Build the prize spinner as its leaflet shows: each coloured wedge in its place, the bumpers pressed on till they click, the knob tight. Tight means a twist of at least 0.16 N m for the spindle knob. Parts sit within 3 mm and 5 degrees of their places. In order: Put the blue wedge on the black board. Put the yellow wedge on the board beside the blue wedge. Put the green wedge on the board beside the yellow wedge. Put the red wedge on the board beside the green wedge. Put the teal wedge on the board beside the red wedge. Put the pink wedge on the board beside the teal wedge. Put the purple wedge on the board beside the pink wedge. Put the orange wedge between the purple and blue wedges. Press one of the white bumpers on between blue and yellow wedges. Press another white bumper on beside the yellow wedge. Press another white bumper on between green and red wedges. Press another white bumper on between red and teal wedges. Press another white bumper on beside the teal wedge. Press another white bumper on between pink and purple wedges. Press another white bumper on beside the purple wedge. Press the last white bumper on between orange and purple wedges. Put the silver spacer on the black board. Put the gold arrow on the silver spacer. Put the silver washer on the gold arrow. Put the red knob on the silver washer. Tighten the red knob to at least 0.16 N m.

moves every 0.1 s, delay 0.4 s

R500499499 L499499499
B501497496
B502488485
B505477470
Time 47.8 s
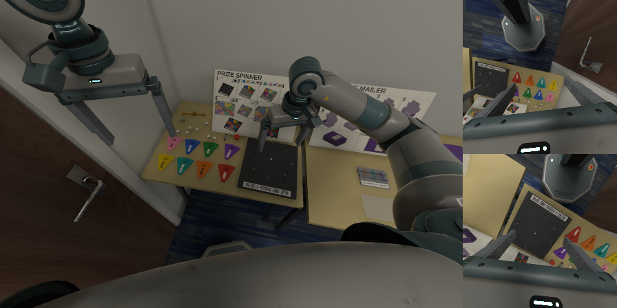C556 R546623346500600500401500483128e622588327 L451575318500600500401500483128e402455272

B507465455
L508499501 B508455443
B508447433
B509443427
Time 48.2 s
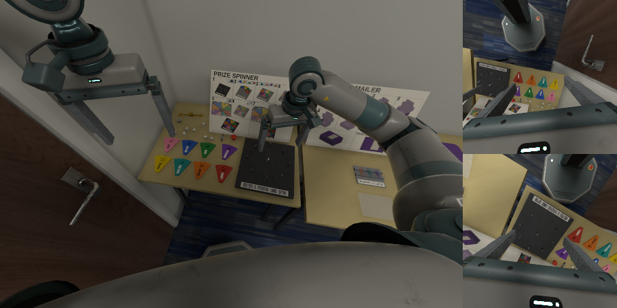C556 R547622346501600500401501483128e622588329 L452575318501600500401501483128e403455271

B509441424
B509441425
L499499497 B508445429
B508451436
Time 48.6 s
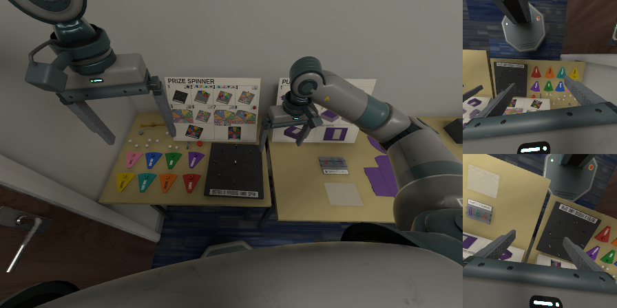C556 R547623346500600500401500483128e617588328 L452575318500600500401500483128e399455267

B507460447
B506470460
B504482476
hold
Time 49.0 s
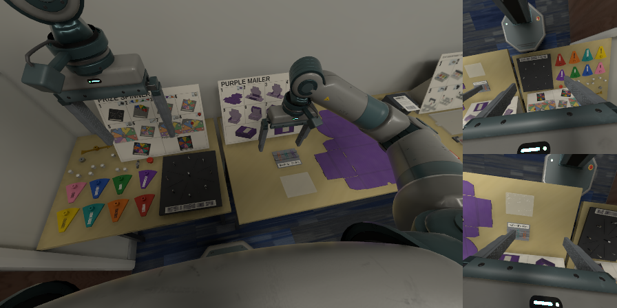C556 R546623346500600500401499483128e621588326 L451575317500600500401499483128e401455271

hold
hold
R500499499
hold
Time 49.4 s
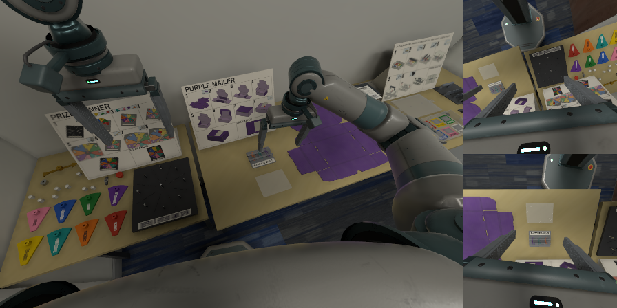C556 R545623346499600500401499483128e619588327 L450575317499600500401499483128e399455270

hold
hold
hold
hold
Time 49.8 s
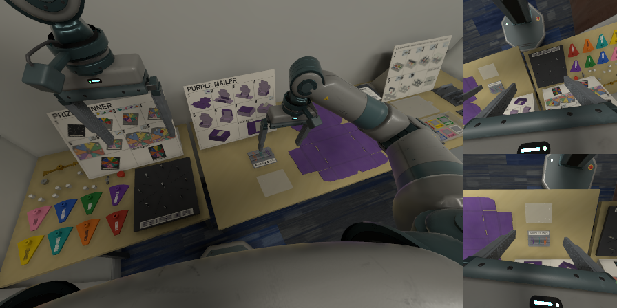C556 R546622346500600500401500483128e622588327 L451575318500600500401500483128e403455272

L487506497e481512505
L475515496500501500500e460525508
L457526495500502500500e432546509
L443535494500503500500e414565505
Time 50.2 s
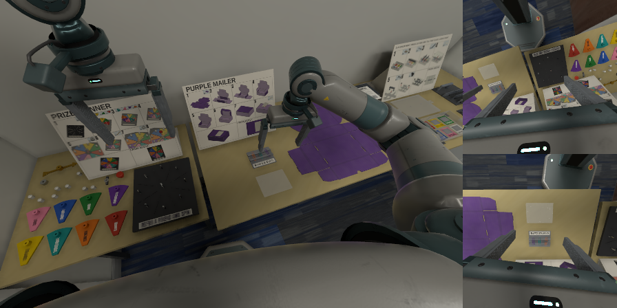C556 R546623346500600500401500483128e622588327 L451575318500600500401500483128e402455272

L432541494500503500500e403583496
L428544492500503500460e403596485
L427544492501503500460e410605473
L428545492501504501460e421607463
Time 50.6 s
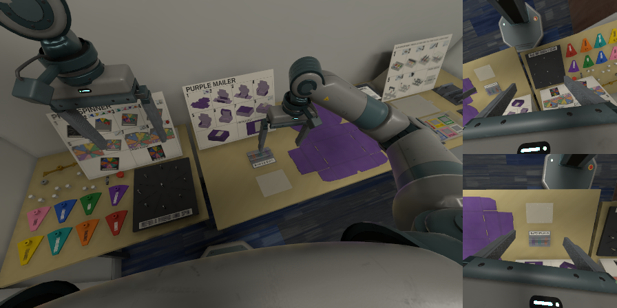C556 R546623346500600500401500483128e621588327 L443580317500600500401500484128e392462273

L428545492501504501460e436604455
L427545493500504501466e450599450
L426544493500504501500e463585446
L426544492500504501500e475567447
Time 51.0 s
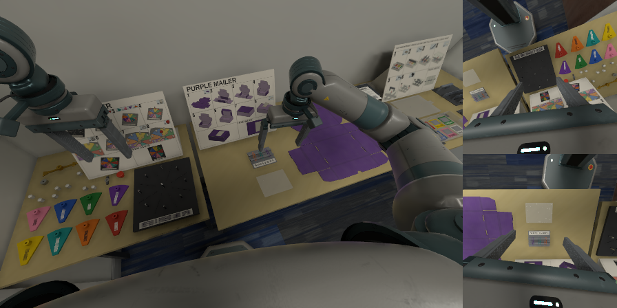C556 R546622346500600500401500483128e622588327 L421595315501600500401501488073e361490269

L426544492500505501500e484551451
L427544492500505501500e490538456
L428544492501505501500
L428544493501505501500
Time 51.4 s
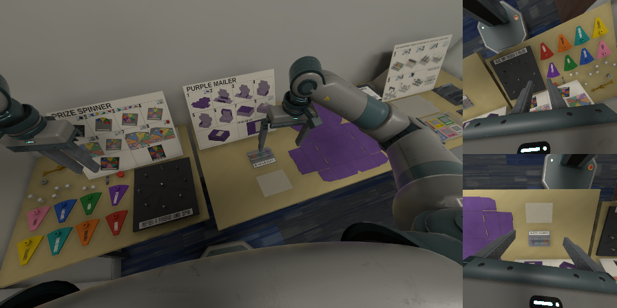C556 R546622346500600500401500483128e622588327 L397609313502600500400502493036e342523253

L428544493501505502500
L429545494501505502500
L433547494501504501500
L439550495501504501500
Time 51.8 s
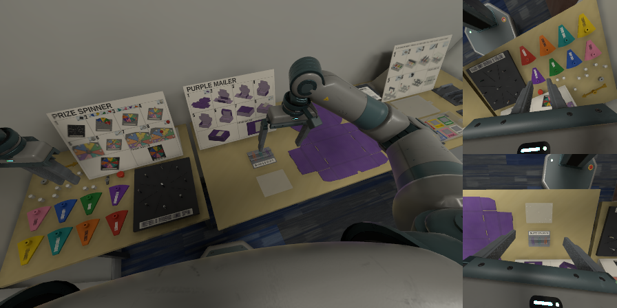C556 R546622346500600500401500483128e622588328 L370626310502600499400502499036e337540234

L448556496501504501500
L456562497
L467558498501503501500
L476549499e502514522
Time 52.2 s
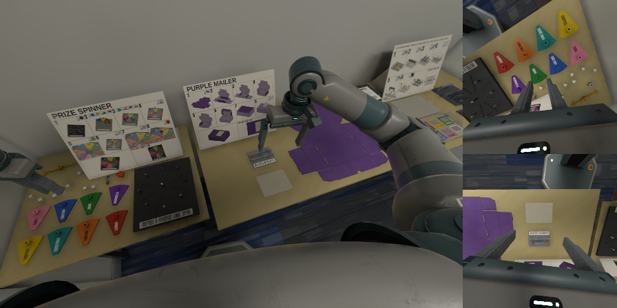C556 R546622346500600500401500483128e622588328 L350640309501600499400501503036e337544229

L486531500
hold
L498504500
hold
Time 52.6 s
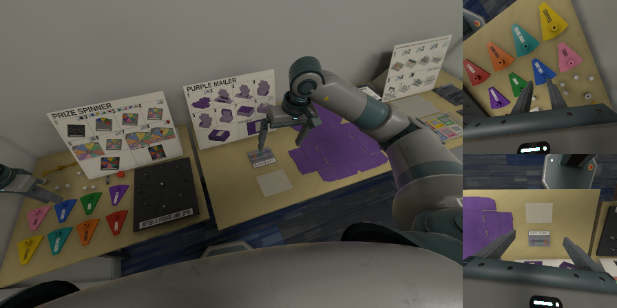C556 R546622346500600500401500483128e622588327 L336659307501600499400501506036e337547233

hold
hold
hold
hold
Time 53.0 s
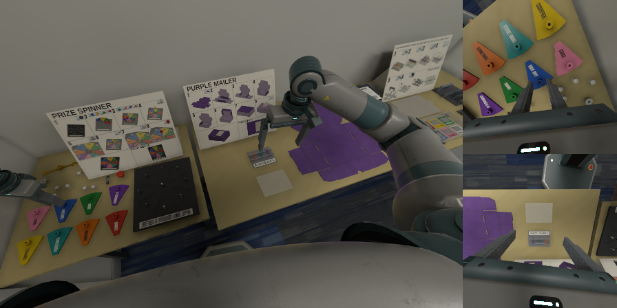C556 R546622346500600500401500483128e622588328 L333665307501600500400501507036e338549236

L503497499
hold
hold
L502498500
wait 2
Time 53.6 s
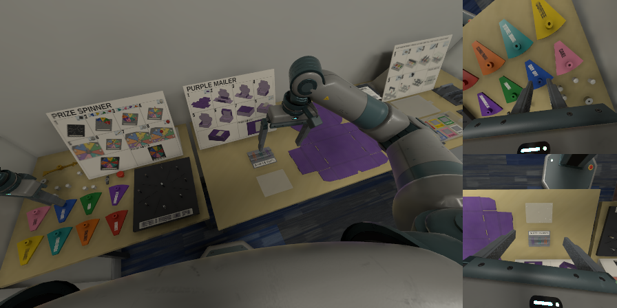C556 R546622346500600500401500483128e622588328 L334665307501600500400501507036e338549236

hold
L501510500
L501519500500499501488
L501524500
L501519501
L500512500
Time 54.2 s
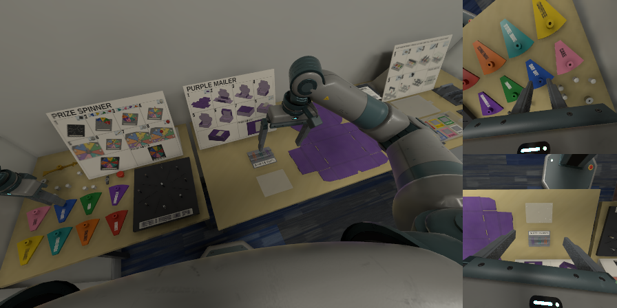C556 R546622346500600500401500483128e622588328 L334665307501600500400501507036e338549236

L501505500
hold
L501500498500500500476
hold
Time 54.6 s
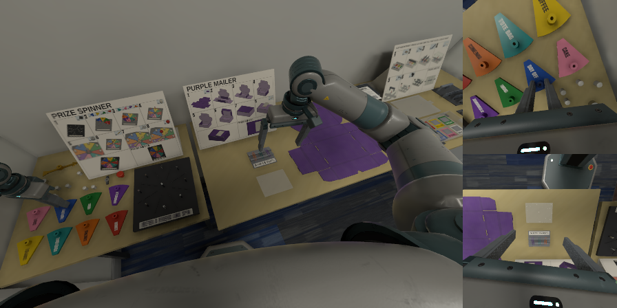C556 R546622346500600500401500483128e622588327 L334672308500600500400500506024e338551240

hold
hold
L501497499
L501484499
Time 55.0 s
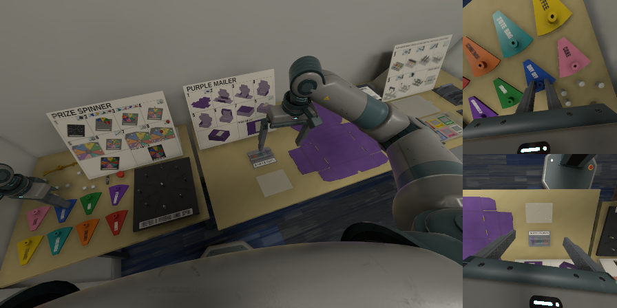C556 R546622346500600500401500483128e622588328 L334673308500600500400500506015e338552241

L502468500
L506456502
L511455503
L511468503
hold
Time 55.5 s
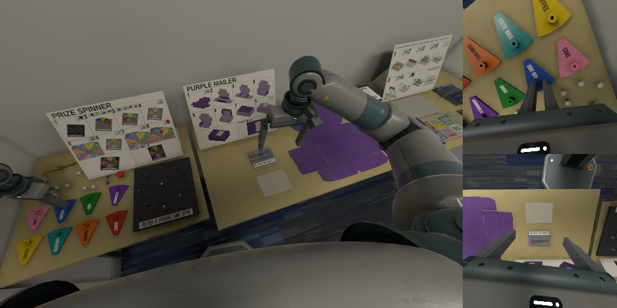C556 R546622346500600500401500483128e622588327 L334671307500600500400500506015e338552240

hold
hold
L501498499
hold
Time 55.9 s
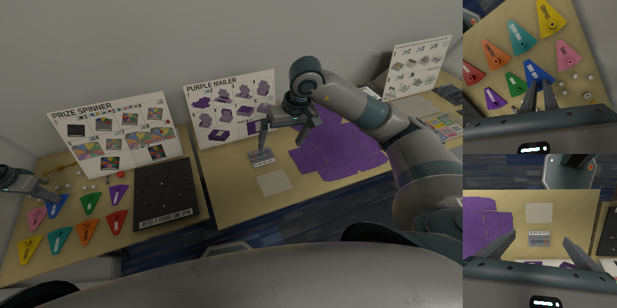C556 R546622346500600500401500483128e622588328 L336658309500600500400500506015e337549235

L508496501500499500500
L519494506500497500500
L536491513500492500500
L554489520500487500500e502496527
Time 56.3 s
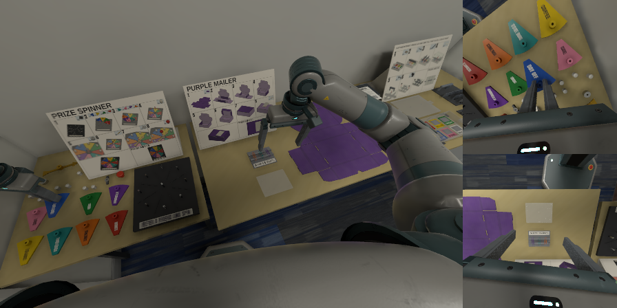C556 R546622346500600500401500483128e622588328 L337658309500600500400500506015e337548234

L568489525500481500500e504495537
L576492528500477500500
L579495529500475500500
L580498529500473500500
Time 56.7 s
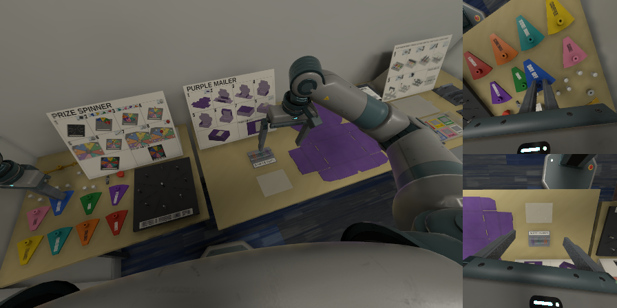C556 R546622346500600500401500483128e622588328 L343656311500600500400500501015e338548236

L581498529500473499500e517502563
L581499528500473499500
L580499529500474499500
L578501528500476500500
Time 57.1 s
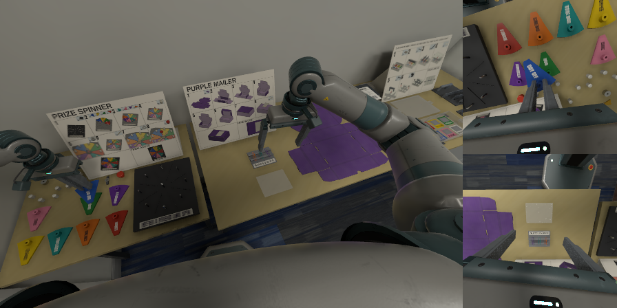C556 R546623346500600500401500483128e622588327 L367654321499600500403499476015e339548248

L570503525500481500500e530508560
L558505520501487500500e528507550
L540504513501493499500
L522502507
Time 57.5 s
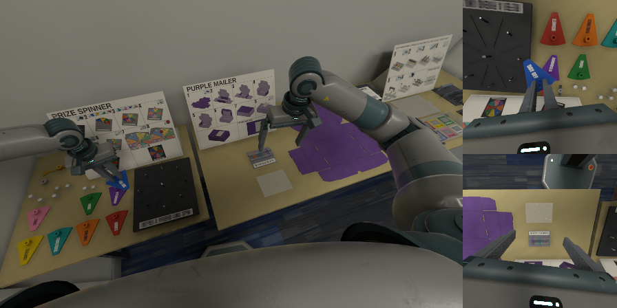C556 R546622346500600500401500483128e622588327 L396654332499600499416499446015e347549274

hold
hold
hold
hold
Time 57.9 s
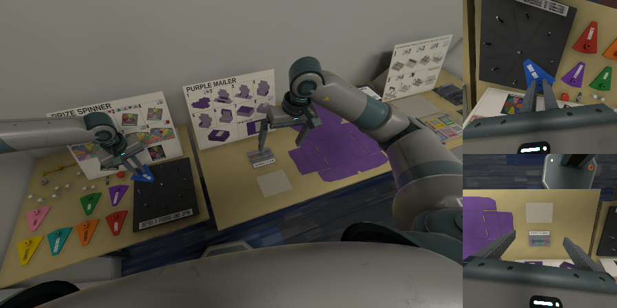C556 R546623346500600500401500483128e622588327 L410656337499600499423499437015e353551285

hold
hold
hold
L499499498
hold
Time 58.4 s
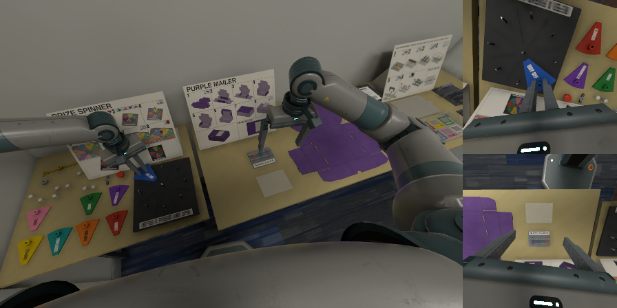C556 R546623346500600500401500483128e622588327 L412656338500600500423500436015e354551287

hold
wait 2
L500506500500499501500
L500513500
L500517500
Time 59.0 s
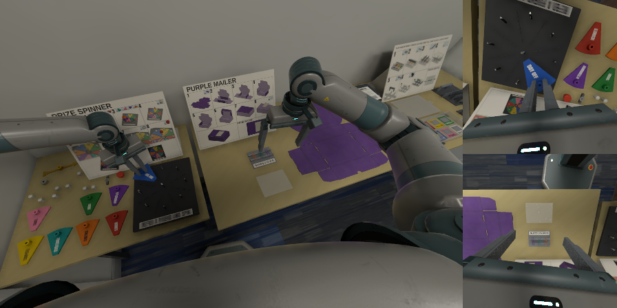C556 R546623346500600500401500483128e622588327 L411656337500600500423500436015e354551287

L500516500
L500515500
L500516500
L500518499
L500518499
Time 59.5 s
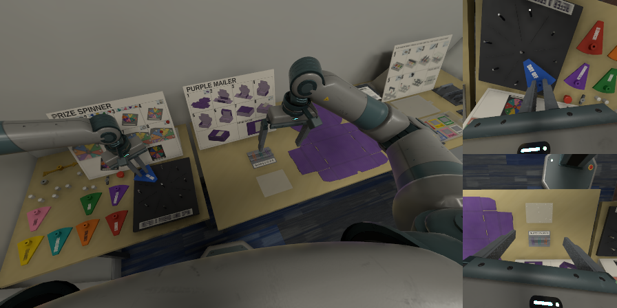C556 R546623346500600500401500483128e622588327 L411660338499600499423499436015e355553288

L500513499501499500500
hold
hold
hold
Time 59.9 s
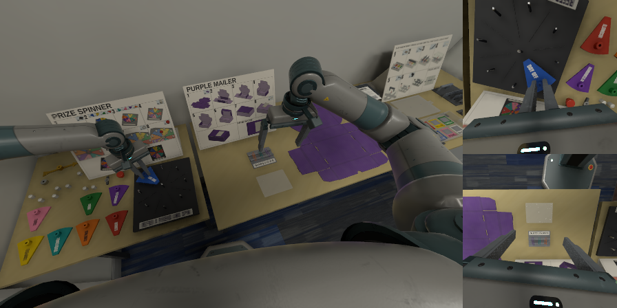C556 R546623346500600500401500483128e622588327 L411665338499600499423499436015e356557289

L500500499500500500518
hold
hold
hold
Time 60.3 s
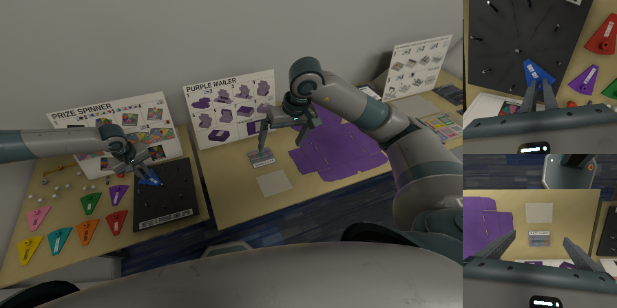C556 R546623346500600500401500483128e622588327 L411669338500600500424500435015e356559289

hold
hold
L501497499
L500486499
L497473497e495484496
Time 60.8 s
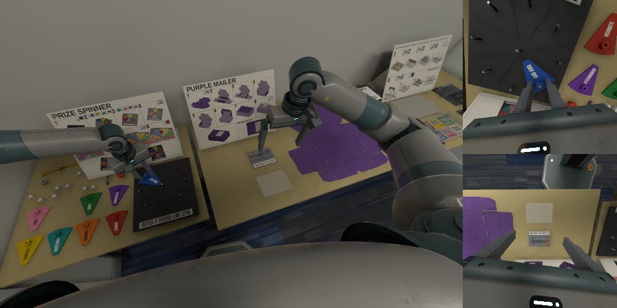C556 R546623346500600500401500483128e622588327 L411669338500600500424500435033e356559289

L482463487500496500500e484478479
L465461474500492500500e474476460
L449471461500488500500e466482440
L438484454500485500505e466488430
L433494450500483500500e470495425
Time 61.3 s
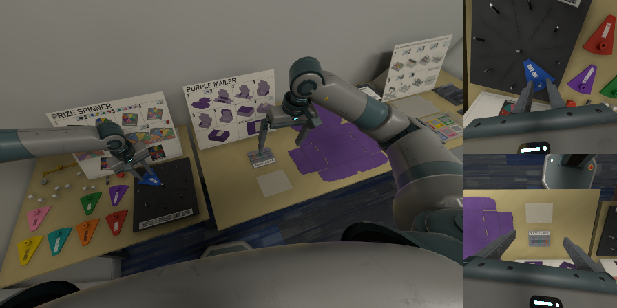C556 R546623346500600500401500483128e622588327 L410664338500600500424500435033e354555286

L431498450499482500500e475497424
L431499449499481500497e480497423
L431500449499481500500e485497423
L431499448500480500500
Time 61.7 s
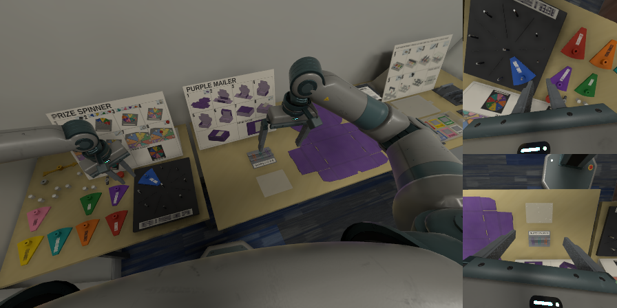C556 R546623346500600500401500483128e622588327 L397655328500600500432500427035e346550271

L431499448500480500500
L431499448500480500500
L431499449500480501500
L431500449500481501500
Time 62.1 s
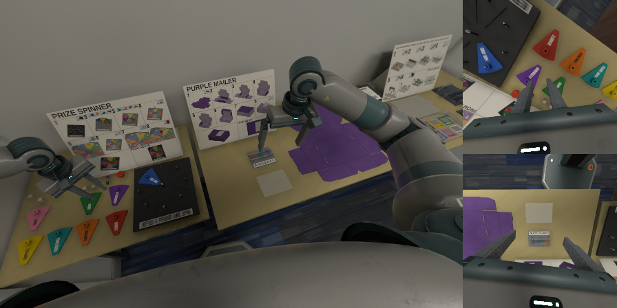C556 R546622346500600500401500483128e622588327 L375655312500600500448500414035e338549245

L432503450500482501500
L435511451500484500500e507500462
L439519455499487500500e506503475
L451525464500490501500
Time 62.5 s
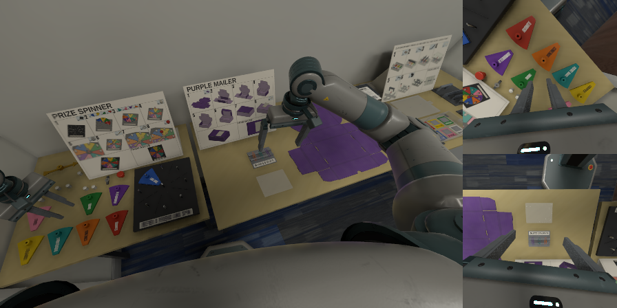C556 R546623346500600500401500483128e622588328 L352655295501600500469501405035e338548221

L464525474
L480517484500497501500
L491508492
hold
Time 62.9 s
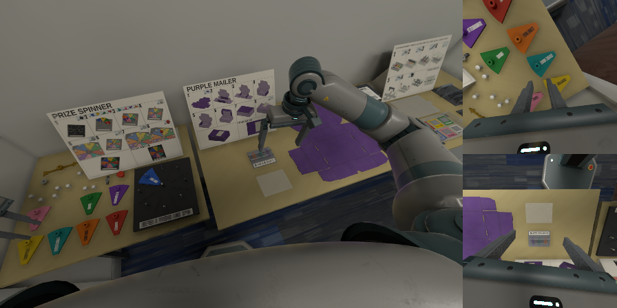C556 R546622347500600500401500483128e622588328 L330658280501600500487500401035e340548206

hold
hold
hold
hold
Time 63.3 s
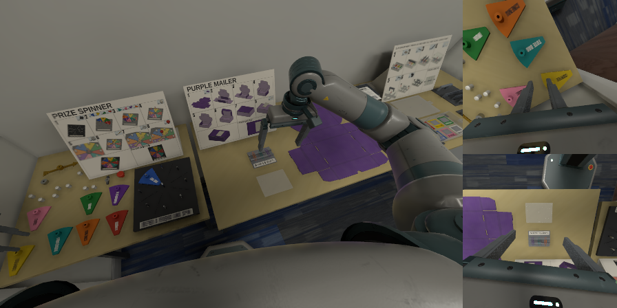C556 R546622347500600500401500483128e622588328 L321665273501600500493500400035e340549205

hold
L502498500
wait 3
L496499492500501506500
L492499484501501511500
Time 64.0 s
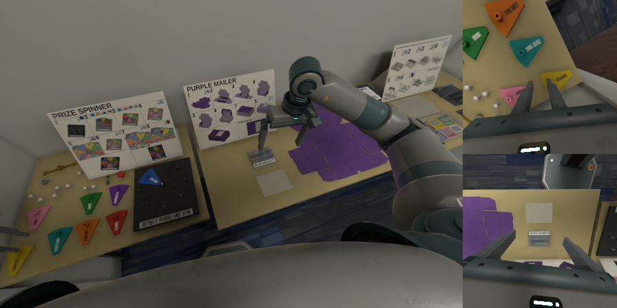C556 R546622347500600500401500483128e622588328 L321665273500600500493500400035e340549206

L488498478501502515500
L489498478502502515500
L492498484501501511500
hold
hold
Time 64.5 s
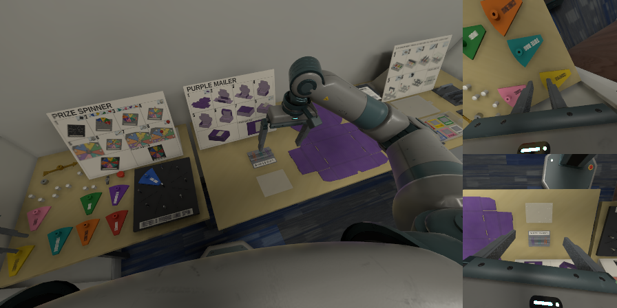C556 R546622346500600500401500483128e622588327 L320665271496600500492500400035e340549203

hold
hold
hold
hold
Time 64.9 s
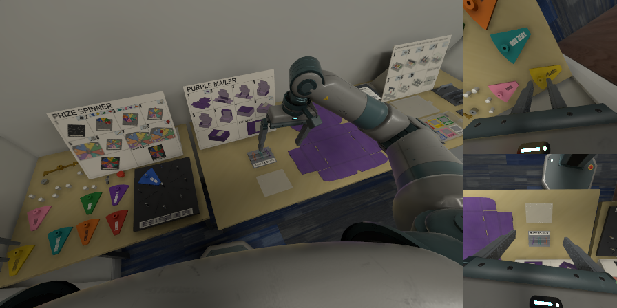C556 R546622347500600500401500483128e622588328 L316665266482598502491500400035e342548198

hold
L500498499
hold
hold
